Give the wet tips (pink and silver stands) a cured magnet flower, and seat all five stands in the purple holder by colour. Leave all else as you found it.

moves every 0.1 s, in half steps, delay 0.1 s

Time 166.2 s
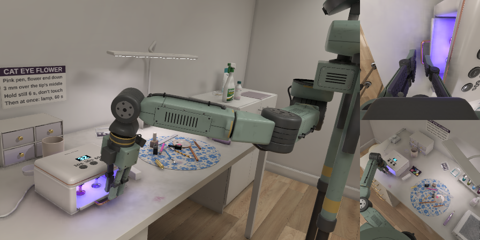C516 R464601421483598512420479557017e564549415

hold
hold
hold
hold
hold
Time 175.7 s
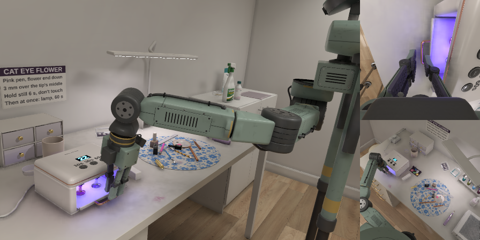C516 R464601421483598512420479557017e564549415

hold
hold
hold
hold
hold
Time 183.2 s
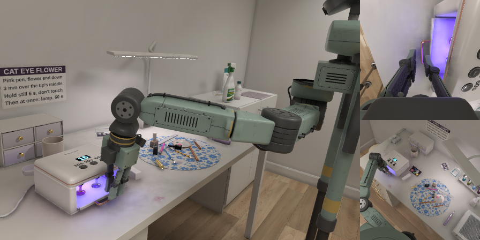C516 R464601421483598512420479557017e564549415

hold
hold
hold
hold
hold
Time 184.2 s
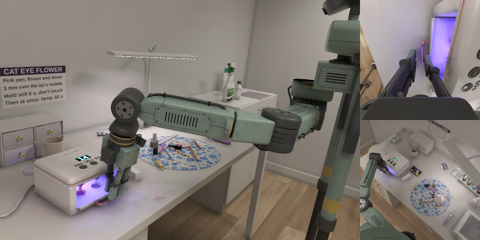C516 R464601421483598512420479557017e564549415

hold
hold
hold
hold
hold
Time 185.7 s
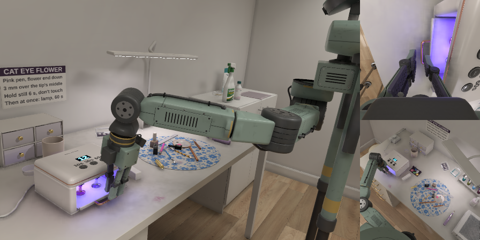C516 R464601421483598512420479557017e564549415

hold
hold
hold
hold
hold
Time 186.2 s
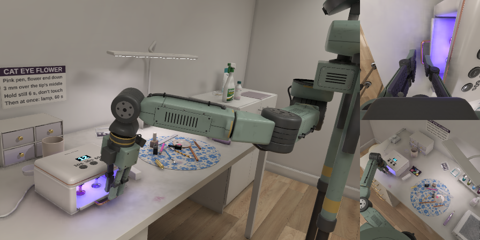C516 R464601421483598512420479557017e564549415

hold
hold
hold
hold
hold
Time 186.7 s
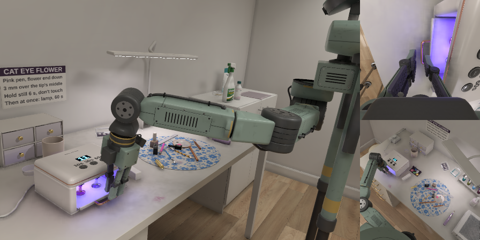C516 R464601421483598512420479557017e564549415

hold
hold
hold
hold
hold
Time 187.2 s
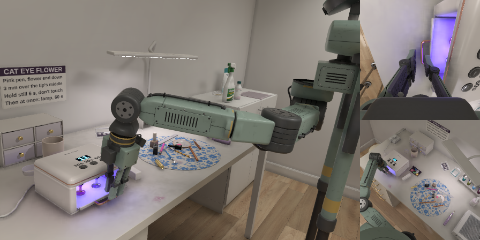C516 R464601421483598512420479557017e564549415

hold
hold
hold
hold
hold
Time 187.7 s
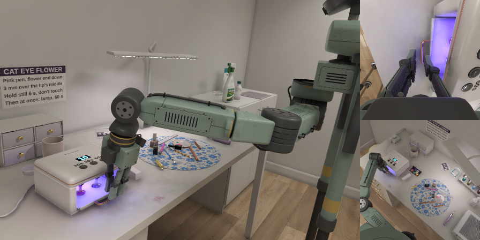C516 R464601421483598512420479557017e564549415

hold
hold
hold
hold
hold
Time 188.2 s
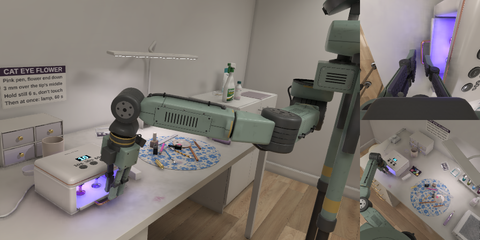C516 R464601421483598512420479557017e564549415

hold
hold
hold
hold
hold
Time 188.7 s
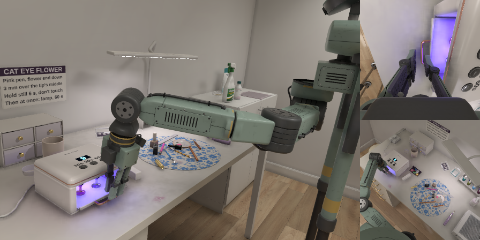C516 R464601421483598512420479557017e564549415

hold
hold
hold
hold
hold
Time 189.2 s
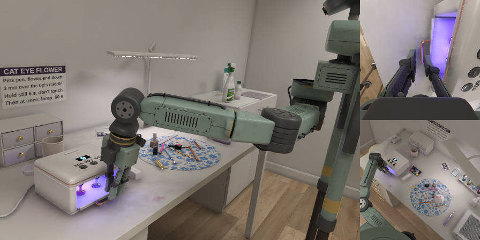C516 R464601421483598512420479557017e564549415

hold
hold
hold
hold
hold
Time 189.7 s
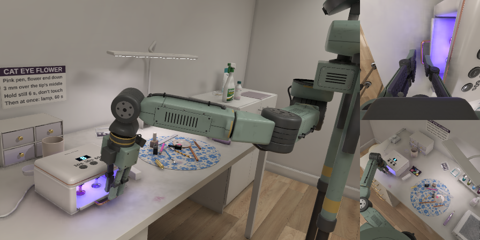C516 R464601421483598512420479557017e564549415

hold
hold
hold
hold
hold
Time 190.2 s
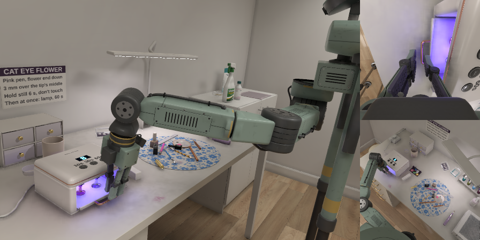C516 R464601421483598512420479557017e564549415

hold
hold
hold
hold
hold
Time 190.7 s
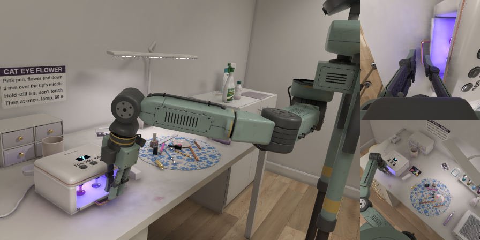C516 R464601421483598512420479557017e564549415

hold
hold
hold
hold
hold
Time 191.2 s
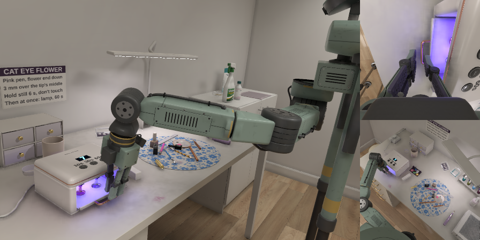C516 R464601421483598512420479557017e564549415

hold
hold
hold
hold
hold
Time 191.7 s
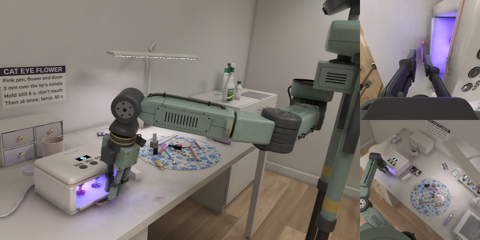C516 R464601421483598512420479557017e564549415

hold
hold
hold
hold
hold
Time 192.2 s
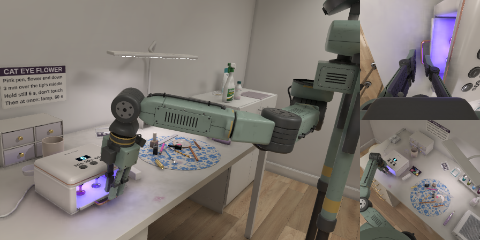C516 R464601421483598512420479557017e564549415

hold
hold
hold
hold
hold
